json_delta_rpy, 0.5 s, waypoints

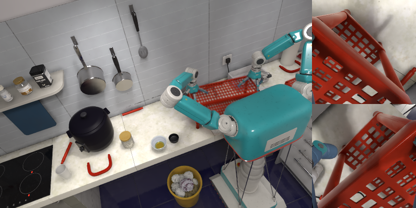R 298 -144 250, 1 2 -100, 23 97 3, 126, tips 0 -49 121, 72 0 121, 0 98 106, -80 0 119. L 392 261 253, 3 -2 -100, 23 97 -1, 126, tips 0 98 105, 72 0 121, 0 -99 105, -79 0 120. Base. Camera -585 718 1297, 70 -14 -70, -35 -92 -17

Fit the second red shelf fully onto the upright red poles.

{"right": {"position": {"x": -0.5, "y": -0.4, "z": -3.4}, "rotation": {"roll": -1.3, "pitch": 0.3, "yaw": -0.3}, "thumb": {"thumb_x": 0.0, "thumb_y": -0.1, "thumb_z": 0.0}, "index": {"index_x": -9.9, "index_y": 0.0, "index_z": 3.4}, "middle": {"middle_x": 0.0, "middle_y": -2.3, "middle_z": 1.5}, "ring": {"ring_x": 7.5, "ring_y": 0.0, "ring_z": 3.5}}, "left": {"position": {"x": -3.5, "y": 0.8, "z": 17.9}, "rotation": {"roll": -0.9, "pitch": -3.6, "yaw": -0.4}, "thumb": {"thumb_x": 0.0, "thumb_y": -0.1, "thumb_z": 0.3}, "index": {"index_x": -3.9, "index_y": 0.0, "index_z": 1.9}, "middle": {"middle_x": 0.0, "middle_y": -0.2, "middle_z": -0.9}, "ring": {"ring_x": 5.5, "ring_y": 0.0, "ring_z": 2.6}}}
